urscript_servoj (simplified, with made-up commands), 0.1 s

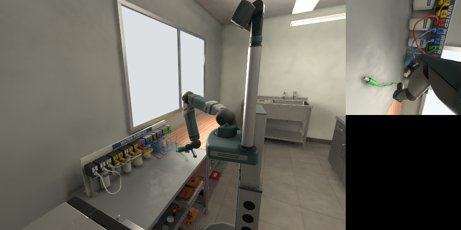R joints 31 69 130 -77 -62, 418 -245 89, 17 -73 -66, 97 24 -1, 22, tips 17 21 106, 17 72 108, 6 43 74. Torso joints 794. Base. Camera -6 1002 768, 37 -90 -25, -93 -37 -4
servoj([0.5476, 1.1957, 2.2729, -1.3394, -1.0903])
rq_move(197)
set_thumb([0.017, 0.021, 0.106])
set_index([0.017, 0.072, 0.108])
set_middle([0.006, 0.043, 0.074])
set_torso([0.794])
set_base([0.000, 0.000, 0.0000])

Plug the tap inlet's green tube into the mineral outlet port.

servoj([0.5615, 1.2166, 2.2631, -1.3504, -1.0882])
set_index([0.017, 0.073, 0.107])
set_middle([0.006, 0.043, 0.073])
set_base([0.000, 0.000, 0.0004])
